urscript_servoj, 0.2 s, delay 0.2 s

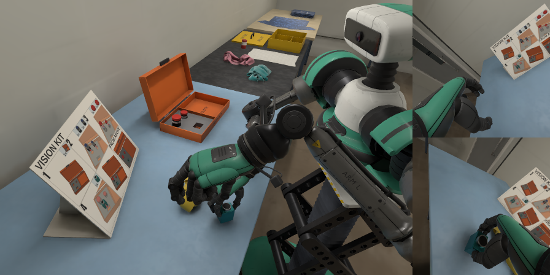R joints 53 17 -75 112 19 -86 61, 403 93 900, 1 2 -100, 94 34 2, 38, tips 15 19 124, 24 72 125, 7 72 125, -10 40 59, -21 40 54. L joints 77 73 -46 116 69 -82 38, 500 298 1177, 14 0 -99, -99 0 -14, 56, tips 15 -11 124, 24 -82 125, 6 -83 125, -10 -40 66, -21 -39 60. Torso joints 294. Base. Camera 530 645 1555, -7 -82 -57, -100 5 6
servoj([0.9181, 0.2930, -1.3015, 1.9482, 0.3326, -1.4999, 1.0720]) # right
rq_move(154) # right
set_thumb([0.015, 0.019, 0.124]) # right
set_index([0.024, 0.072, 0.125]) # right
set_middle([0.007, 0.072, 0.125]) # right
set_ring([-0.010, 0.040, 0.059]) # right
set_little([-0.021, 0.040, 0.054]) # right
servoj([1.3515, 1.2683, -0.8038, 2.0328, 1.2015, -1.4371, 0.6694]) # left
rq_move(106) # left
set_thumb([0.015, -0.011, 0.124]) # left
set_index([0.024, -0.082, 0.125]) # left
set_middle([0.006, -0.083, 0.125]) # left
set_ring([-0.010, -0.040, 0.066]) # left
set_little([-0.021, -0.039, 0.060]) # left
set_torso([0.294])
set_base([0.000, 0.000, 0.0000])

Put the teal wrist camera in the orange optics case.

servoj([0.9872, 0.4033, -1.1771, 2.0932, 0.5059, -1.5654, 0.9712]) # right
rq_move(192) # right
set_thumb([0.018, 0.048, 0.116]) # right
set_index([0.022, 0.057, 0.121]) # right
set_middle([0.006, 0.058, 0.120]) # right
set_ring([-0.010, 0.042, 0.057]) # right
set_little([-0.021, 0.041, 0.052]) # right
servoj([1.3523, 1.2656, -0.8046, 2.0338, 1.1993, -1.4393, 0.6714]) # left
set_thumb([0.015, -0.012, 0.124]) # left
set_index([0.024, -0.083, 0.125]) # left
set_little([-0.022, -0.039, 0.059]) # left
set_base([0.000, 0.000, -0.0001])
